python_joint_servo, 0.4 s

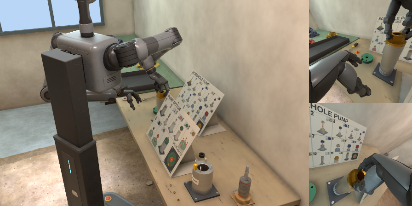R joints 92 30 -110 82 -95 88 -25, 495 -93 1008, -1 0 -100, 10 -99 0, 39, tips 16 20 123, 26 75 125, 6 76 124, -13 41 60. L joints -25 16 -44 114 -31 -44 84, 397 36 923, 19 -48 -85, -93 -36 0, 79, tips 17 1 123, 28 -94 125, 6 -94 125, -13 -40 67. Torso joints 834. Base. Camera -847 -1141 1857, 68 56 -48, 63 -78 -2
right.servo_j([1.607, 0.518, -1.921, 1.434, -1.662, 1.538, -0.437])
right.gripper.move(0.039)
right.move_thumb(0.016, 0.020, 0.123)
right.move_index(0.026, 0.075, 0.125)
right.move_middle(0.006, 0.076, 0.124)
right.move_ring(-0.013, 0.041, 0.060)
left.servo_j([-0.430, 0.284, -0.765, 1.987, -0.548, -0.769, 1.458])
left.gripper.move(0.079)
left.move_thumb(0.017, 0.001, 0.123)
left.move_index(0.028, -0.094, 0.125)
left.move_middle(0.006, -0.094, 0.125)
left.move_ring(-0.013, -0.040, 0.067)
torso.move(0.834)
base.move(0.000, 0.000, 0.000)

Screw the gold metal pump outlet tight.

right.servo_j([1.477, 0.475, -1.835, 1.102, -1.325, 1.691, -0.001])
right.gripper.move(0.024)
right.move_thumb(0.018, 0.038, 0.119)
right.move_index(0.025, 0.065, 0.123)
right.move_middle(0.006, 0.065, 0.122)
right.move_ring(-0.013, 0.042, 0.057)
left.servo_j([-0.431, 0.285, -0.766, 1.990, -0.548, -0.770, 1.457])
left.gripper.move(0.078)
left.move_thumb(0.017, 0.002, 0.123)
left.move_index(0.028, -0.095, 0.125)
left.move_middle(0.006, -0.095, 0.125)
